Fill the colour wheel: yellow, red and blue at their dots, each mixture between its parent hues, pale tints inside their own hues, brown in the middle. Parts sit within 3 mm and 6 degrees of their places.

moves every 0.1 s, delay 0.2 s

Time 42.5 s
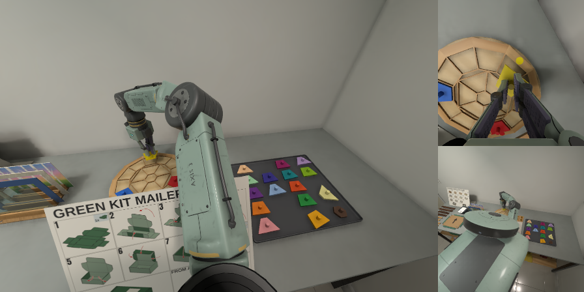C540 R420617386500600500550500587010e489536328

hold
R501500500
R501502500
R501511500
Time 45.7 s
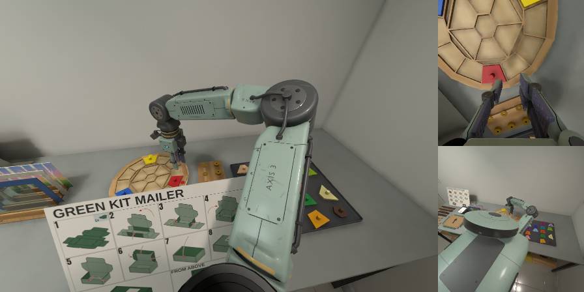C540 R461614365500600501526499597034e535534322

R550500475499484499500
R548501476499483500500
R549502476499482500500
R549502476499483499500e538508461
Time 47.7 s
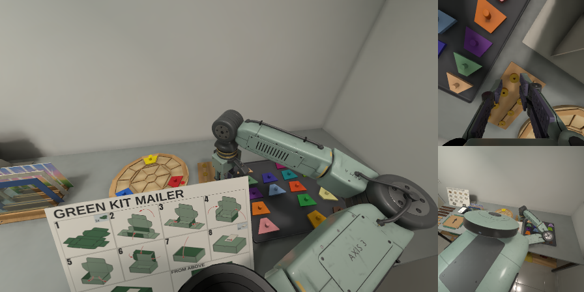C540 R507615342500600500433500426034e582568293

R500500500499444500500
R500500500499445500500e500502501
R508501496500457500500e505490488
R524501488501477500500e513493471
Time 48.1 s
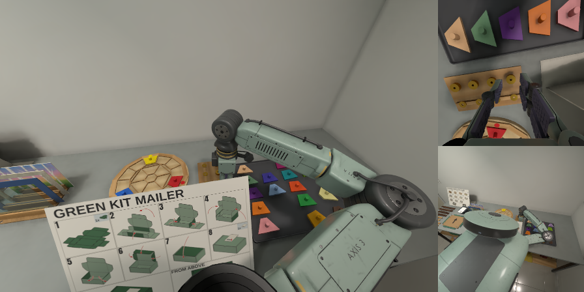C540 R507615342500600500509500400034e582568293

R537502481e520505457
R544502478e520509450
R545504477
R545504477e513509448
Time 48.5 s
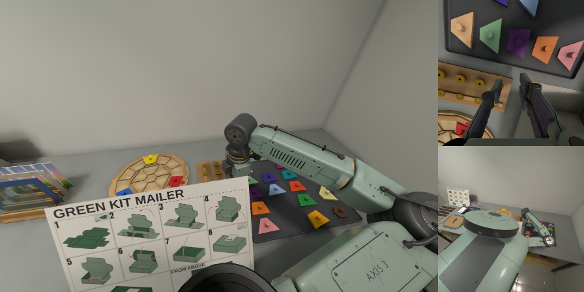C540 R518615337500600501539501408034e587567283

R539508480e508495451
R531513484499500499500e505493460
R520513490e502498476
hold
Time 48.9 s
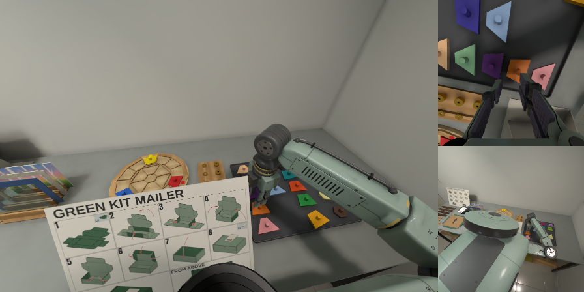C540 R536618328500600501538501408034e593570261

R502502499
hold
hold
R500507500
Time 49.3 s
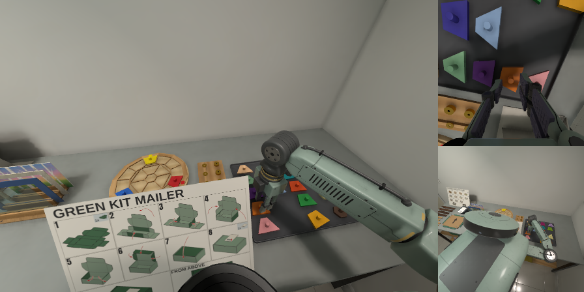C540 R539621326500600500539500408034e593569254

R500513500
R500515500
R500512500500500500467
R500508500
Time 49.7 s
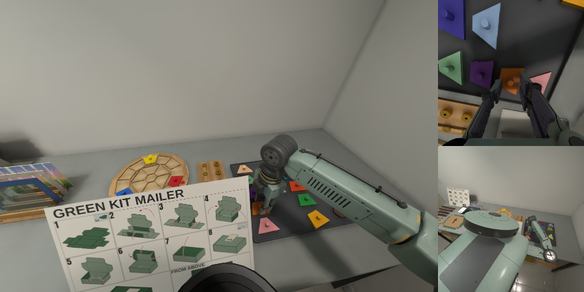C540 R539624326500600500538500408034e594571254

R500505500
hold
hold
hold
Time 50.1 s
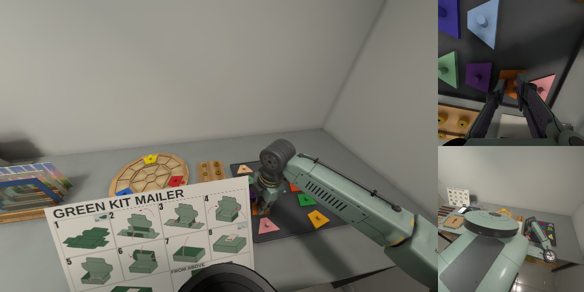C540 R539627326500600500538500408018e594573254

hold
hold
hold
R499488500
R498476501e499484502
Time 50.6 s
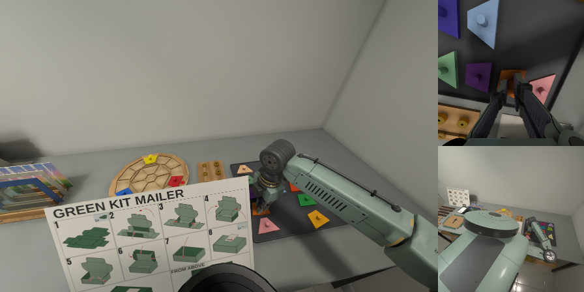C540 R539627326500600500538500408011e594573254

R493468505
R485469510
R474478516
R465489521e491486543
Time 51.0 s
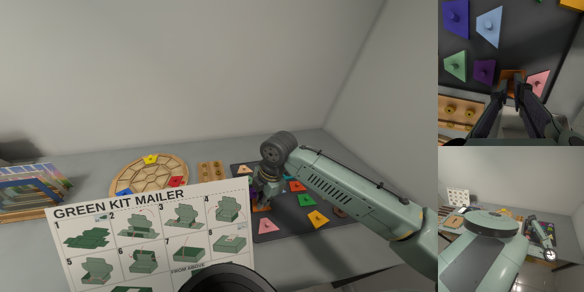C540 R538619327500600500538500408011e593568256

R460495524e487486548
R459498524e485489547
R460498524e483492545
R465499521501504501500e482493539
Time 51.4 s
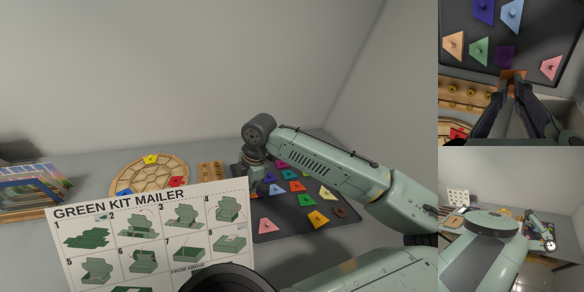C540 R525613335501600499538499408011e589561273

R479499513501523501500e488490520
R493499505501543500500e494485504
R500500500500554500500e497481495
R501500499500556501500
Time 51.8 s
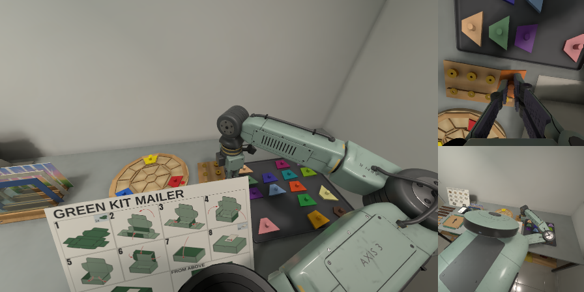C540 R511612343500600500526500403011e583557289

R500500500500556501500e497481493
R500500500500556500500e499494498
R500500500500557500500
R500500500500555500500e501502500
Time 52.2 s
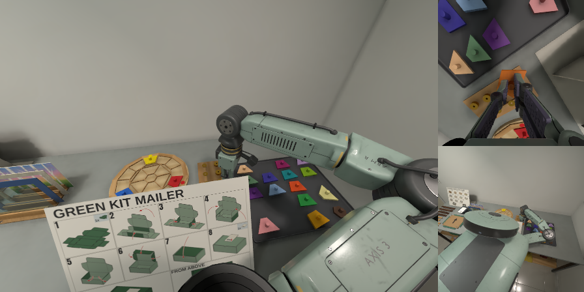C540 R511612343500600500449500414011e581550286

R501499500500556500500e500501500
R500500500500557500500e500499500
R500500500500557500500e500500500
R500500500500556500500
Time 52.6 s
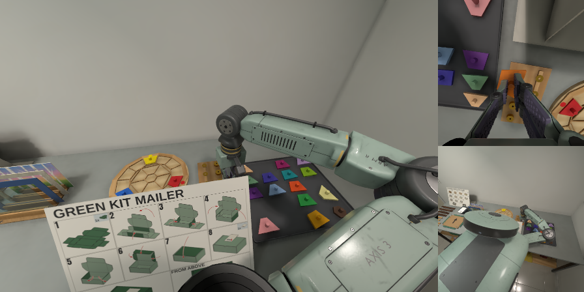C540 R511612343500600500402500478011e581550286

R500500500500557500500e501504501
R500500500500557500500
R500500500500556500500e501502500
R498500501500554500500e499502503
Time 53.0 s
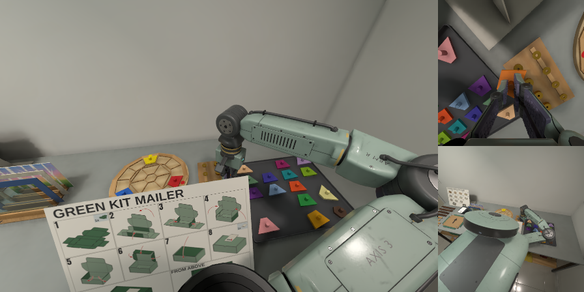C540 R511612343500600500412500548011e581549286

R485500509501539500500
R471500517500525500500
R462499522500518500500
R459500525501517500500
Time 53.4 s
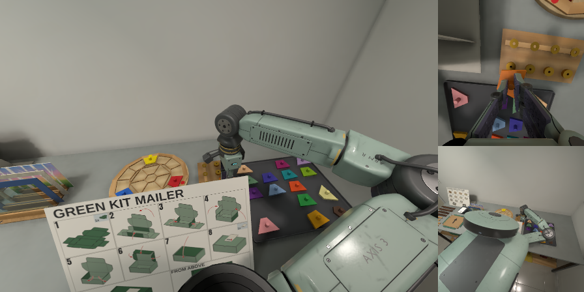C540 R510612344500600500472500596011e580549289

R458500526501517500500
R458501525501517500500e465492534
R459501525501518501500e464492531
R458501525501518501500
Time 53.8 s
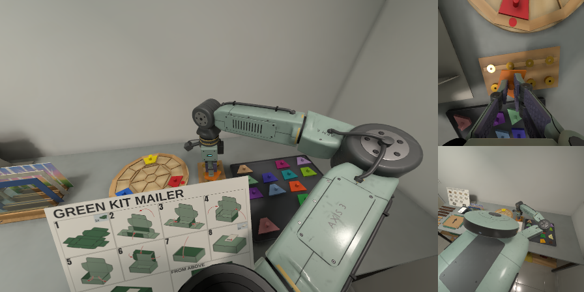C540 R492612355501600500502500600011e567546306

R458502525501515500500
R456503526500512500500e455492526
R456504526500510500500e447474516
R456503526501509501500e441466509
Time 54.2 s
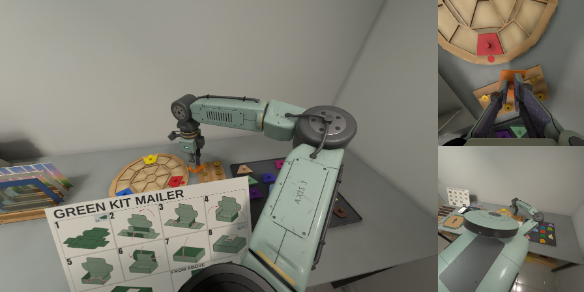C540 R474613365501600500527500596011e551544319

R458503526502507501500e445477508
R461505525501505501500e450491510
R469509520501504501500e462500510
R479512513501502500500e475505508
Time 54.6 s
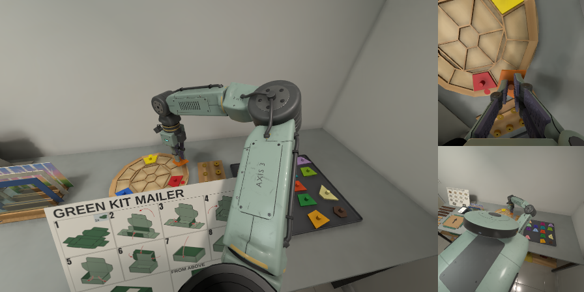C540 R456614376501600499539500592011e527534325

R489508507e487504505
hold
hold
hold
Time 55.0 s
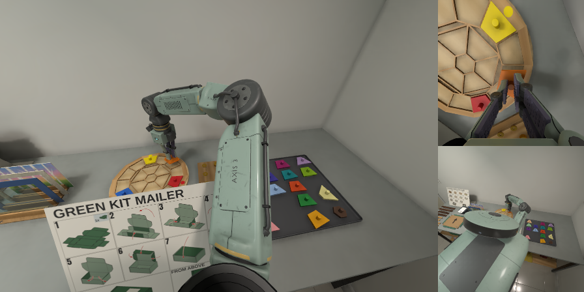C540 R446618382501600500543500590011e515536329

hold
R500511499
R499520499e497506503
R499521500e496504502
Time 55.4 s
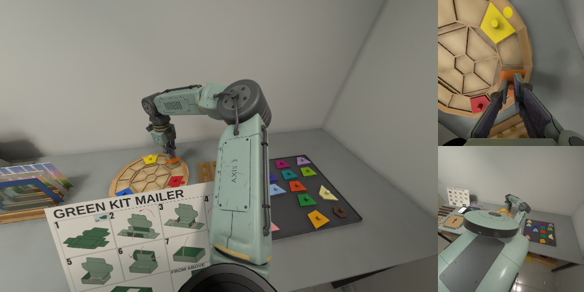C540 R446618382500600500543500590011e515535329

R500513501e497501501
R500506500
hold
hold
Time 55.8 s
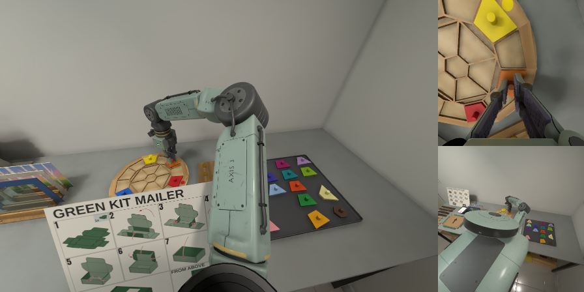C540 R446625382500600500543500591011e514537330

R500501500500500500510
R500501500500500500509
hold
hold
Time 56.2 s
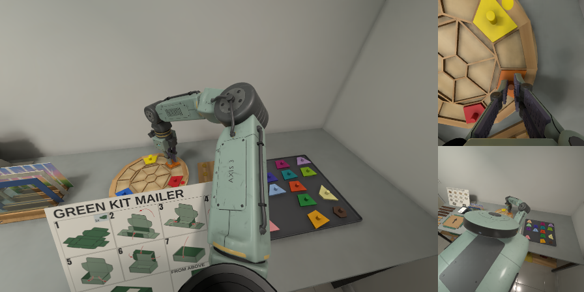C540 R446626382500600500542500591013e514537330

hold
hold
R501492499500500500514
R503479498500501500500
R514473494
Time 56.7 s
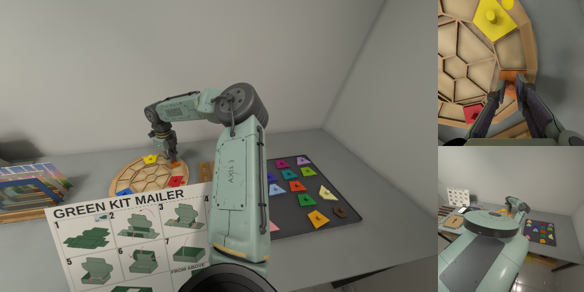C540 R446626382500600500542500591020e514537330

R530476487500499500500e533487486
R544484480500497500500e551497485
R551491478499494500500e560509485
R551497478499493500500e561519485
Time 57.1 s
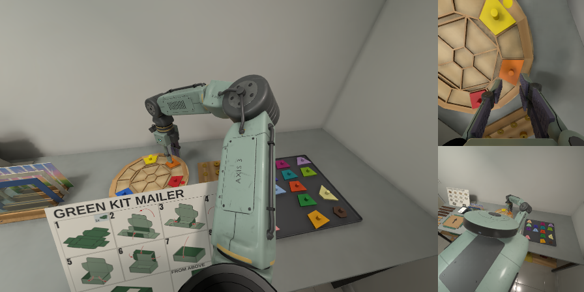C540 R449618380500600500543499590034e521532326

R551499478499494500500e560526484
R552499477499494500500e559530480
R552499477499493500500e552522474
R552501477500492499500e545510467
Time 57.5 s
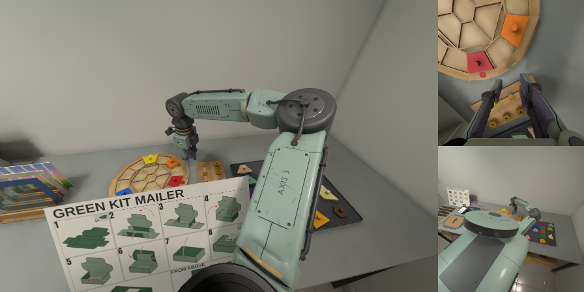C540 R470614371500600501536499593034e546538319

R551501477500492499500e539503463
R551502477499492500500e536504460
R553503477499492500500e535505457
R552503477499491500500e531506456
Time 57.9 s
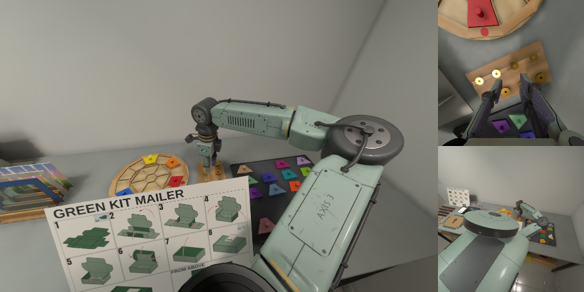C540 R494614360500600501524499597034e566544305

R550503477499492499500
R551505477499492499500
R551507478499492499500
R544510481499493500500e517510460
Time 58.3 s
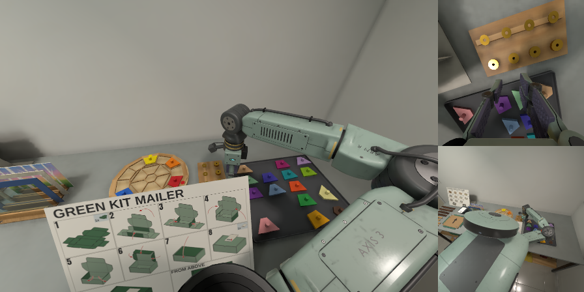C540 R516615350500600501513499599034e580546286

R529513486500495500500
R517513492500497499500
R508507497
hold
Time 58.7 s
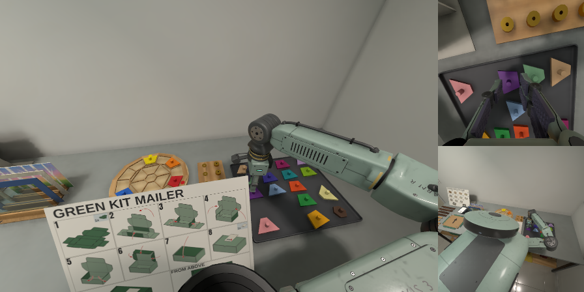C540 R534619343499600501503499600034e588551270

hold
R499500500
hold
R500501500
R501507501
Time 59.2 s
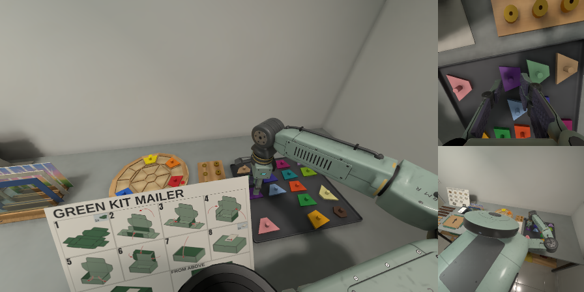C540 R536621342500600500502500600034e588552268

R501514501
R500515500
R500511500500501500466
R500507500
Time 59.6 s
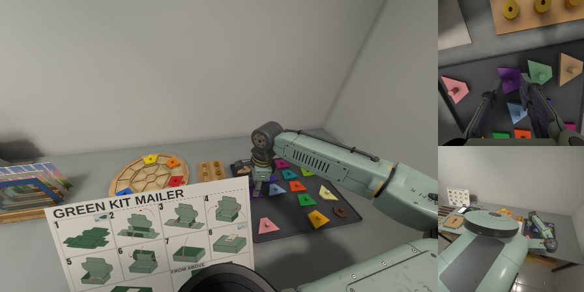C540 R536624342500600500502500600034e588554269

R500505500
hold
hold
hold
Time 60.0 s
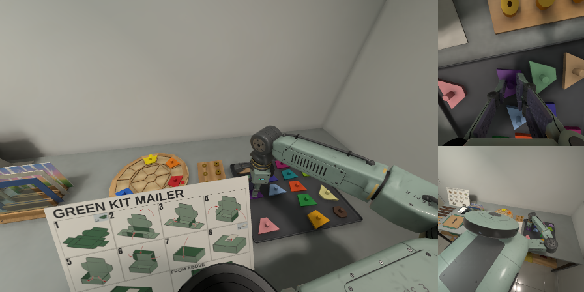C540 R536627342500600500503500600020e589555269

R500487500
R497473501
R487467503500499500500e493481506
R474468506e489479517
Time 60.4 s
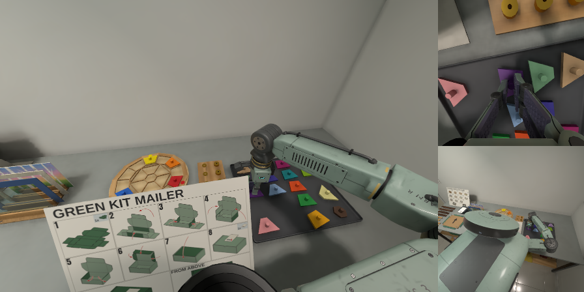C540 R536625342500600500502500600011e589555269

R460479508e486484529
R452490509500499501500e485494537
R448496506e486508542
R448498501500499501500e484509541
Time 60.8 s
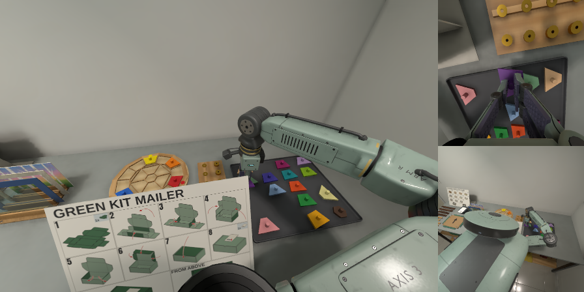C540 R523613345501600500501500600011e585547276

R448499496500499500500
R447499493500498500500
R447500491
R447501491500499501500e471491533
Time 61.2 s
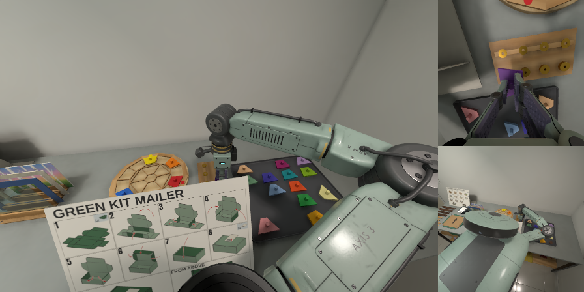C540 R501612345501600500500500600011e577548293

R447501491500499501500e468491532
R447501491e465493532
R448502492500499501500e462496532
R449503492e460494529
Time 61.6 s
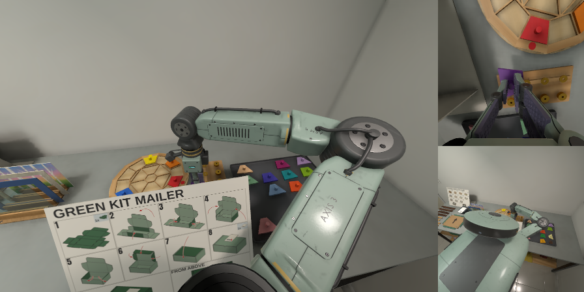C540 R479612341501600500498500600011e565545307

R448504491500497501500e456496528
R448503491500495501500e453485520
R449505491500495500500e450473512
R454506492501496500500e451473507
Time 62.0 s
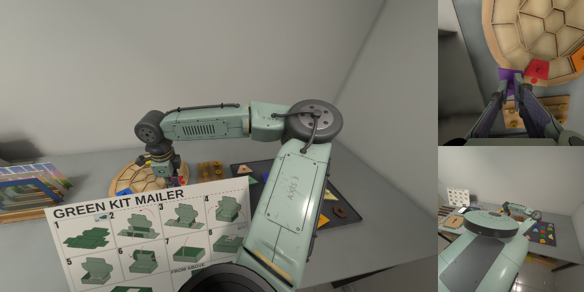C540 R457614337500600500495501600011e547542320

R464509494501496501500e463487506
R475511496500496501500e475499507
R488508499500497501500e489503505
R496503500
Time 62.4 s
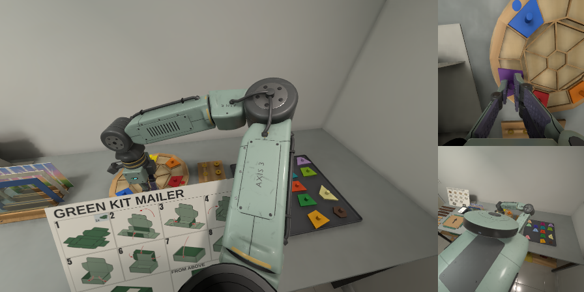C540 R439617334501600500488500599011e527533325

hold
hold
R500508500500497500500e502512506
R500515499500494500500e503524511
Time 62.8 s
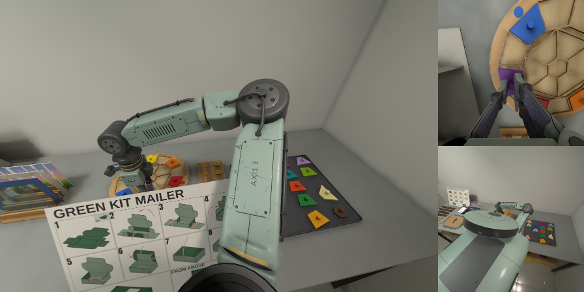C540 R437619334500600500486500599011e524534326

R500515499e503524511
R500510499500498500500e502517507
R500507500
R500507500
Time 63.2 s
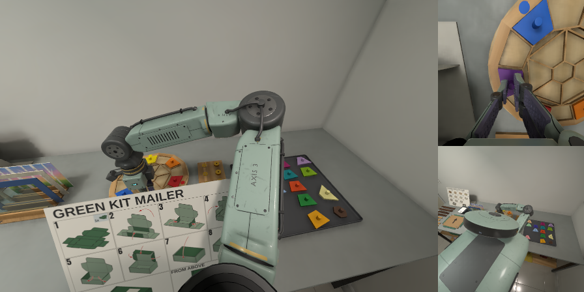C540 R437623333500600500481500598011e525542329

R500505500
hold
hold
R500501500500500500510
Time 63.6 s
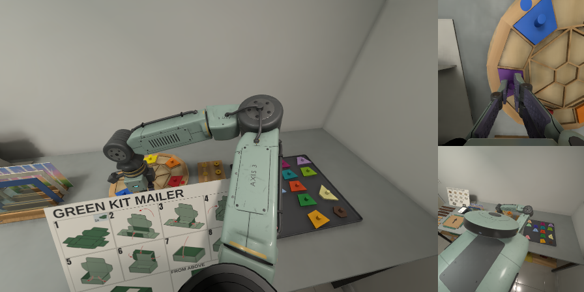C540 R437625334500600500481500598011e525544331

hold
hold
hold
R501493500500502500513e500487495
R503480500500505500500e500470486
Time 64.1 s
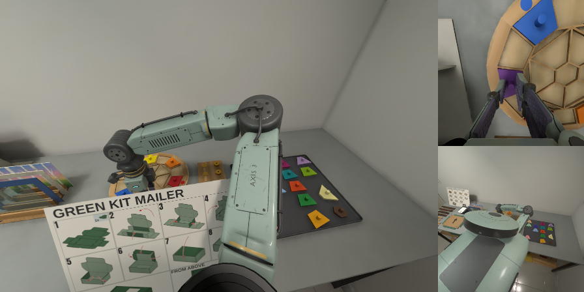C540 R437626334500600500480500598021e525544331

R515473503500507500500e512469481
R532476506500508500500e531485482
R547485508499508500500e548508486
R553493509499506500500e557528489
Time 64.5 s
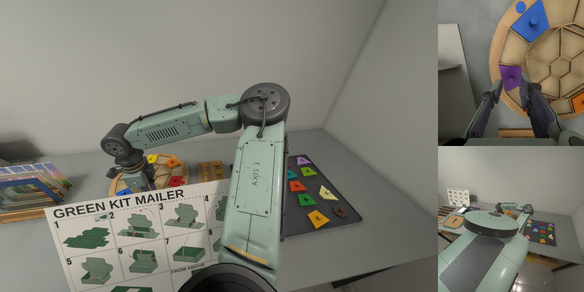C540 R439619334500600501486500599034e526535326

R555497510500501500500e556535487
R555498510500494499500e551525480
R554499509500487499500e545516474
R552499509500483499500e540513472
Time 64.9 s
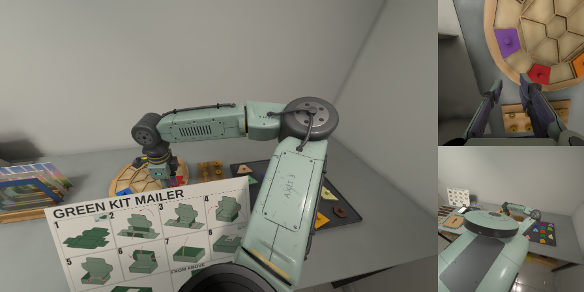C540 R460615337499600500494500600034e548543320

R553499509500481499500e539514470
R553499509500481499500e535514469
R553500509500481499500e532515468
R553501509499481499500e529516468
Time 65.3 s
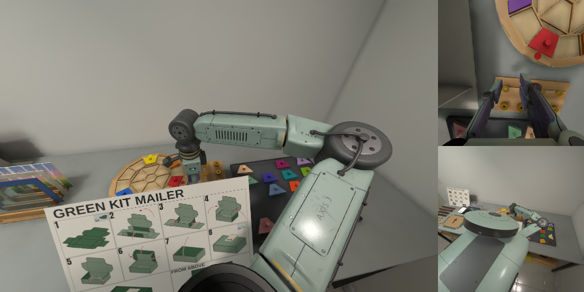C540 R482614341500600500472500596034e566550308

R553500509499480500500e526514467
R553500508500480500500e521506466
R553500506500481499500e519503465
R552501501500481499500e517507466
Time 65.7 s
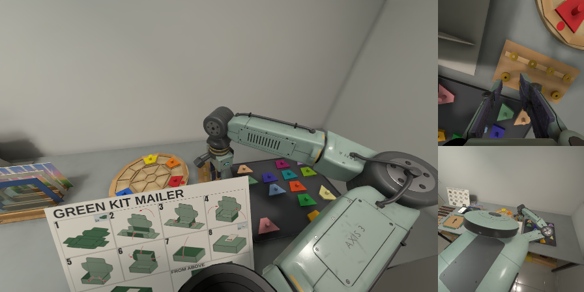C540 R504614345499600500447500585034e579556294

R553501497500481499500e517512464
R553501493500481499500e516512462
R552502491500481499500e513512463
R551502490500481499500e511512464
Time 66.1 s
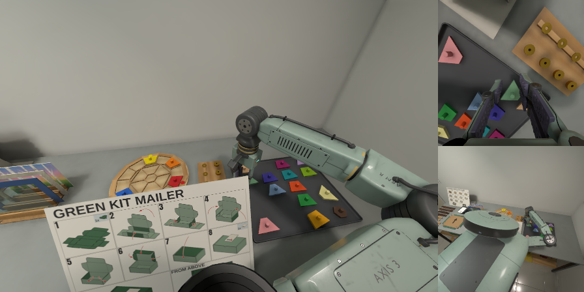C540 R527614346499600500426500567034e587559279

R552502490500481499500e509512465
R551502490500481500500e506509468
R553502490500480500500
R553503489500480499500
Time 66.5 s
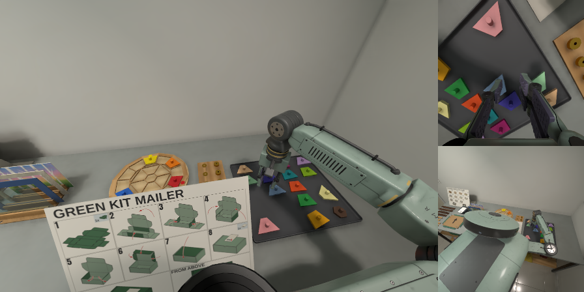C540 R549615342500600500410500544034e592565263

R551504489500481499500
R549505490500482499500e501507478
R543508492500483499500e500504485
R532512494500487499500
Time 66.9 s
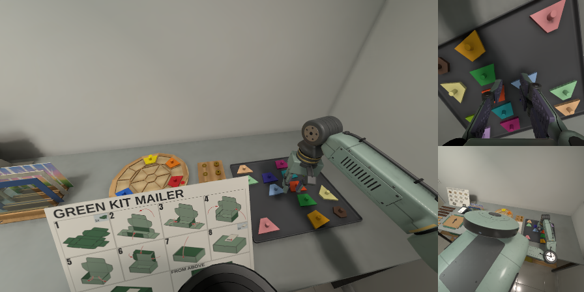C540 R571616337499600500402499517034e594570251

R518512496500492499500
R508507498
R501501500500499500500
hold
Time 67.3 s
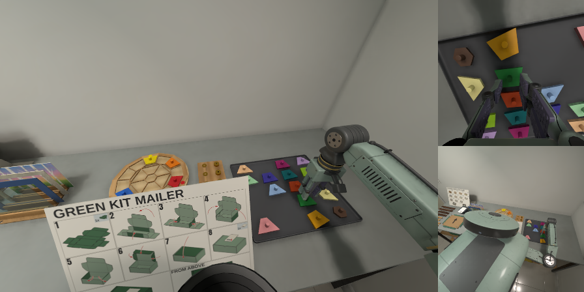C540 R585620334500600500400500498034e594573245

hold
R500507500
R500514500
R500515500
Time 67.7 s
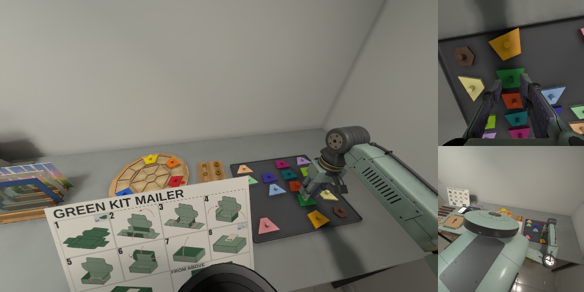C540 R585621334500600500400500497034e594573245

R499512501500500500466
R500508500
R500505500
R500502500
